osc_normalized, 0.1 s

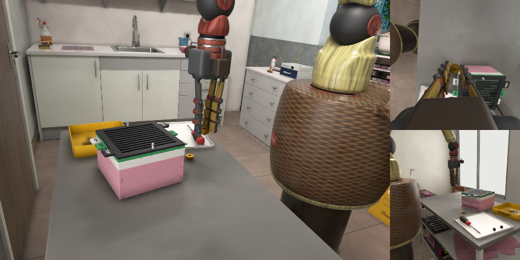R 457 209 194, 0 1 -100, 80 60 0, 25. Camera 510 848 434, -4 -93 -37, -100 2 7

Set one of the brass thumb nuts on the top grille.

[0.137, 0.008, 0.021, -0.006, -0.001, 0.300, 0.67]
